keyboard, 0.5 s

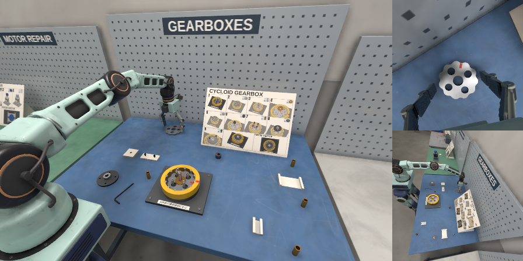R -154 561 909, 3 100 6, 86 0 -51, 120. Base. Camera 584, -2 54 84, 100 3 0

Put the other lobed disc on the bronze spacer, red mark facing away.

> f4 x25
